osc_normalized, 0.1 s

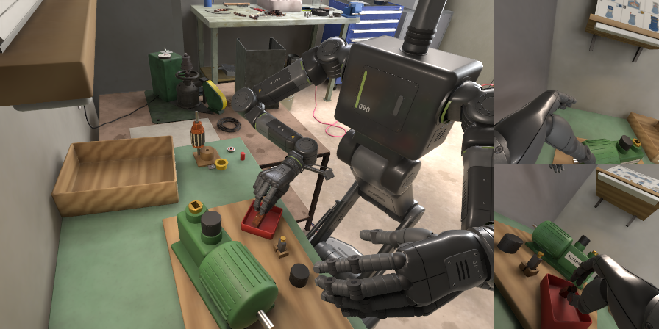R 410 -55 66, 61 10 -79, 77 14 62, 21, tips 15 29 124, 23 64 126, 6 65 126, -10 41 66, -21 39 59. L 566 267 350, 20 -79 -58, -97 -11 -20, 96, tips 15 12 123, 21 -106 124, 4 -106 125, -13 -107 122, -28 -104 102. Base. Camera 831 371 670, -51 -62 -60, -80 60 6

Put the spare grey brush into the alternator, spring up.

[-0.017, 0.004, 0.056, 0.000, 0.000, 0.000, 0.55, -0.001, -0.008, 0.000, 0.000, 0.000, 0.000, 0.000, 0.007, 0.000, 0.000, 0.000, 0.000, 0.000, 0.000, 0.000, 0.000, 0.000, 0.000, 0.000, 0.000, 0.000, -1.00, 0.000, 0.000, 0.000, 0.000, 0.000, 0.000, 0.000, 0.000, 0.000, 0.000, 0.000, 0.000, 0.000, 0.000, 0.000, 0.000, 0.000, 0.000]
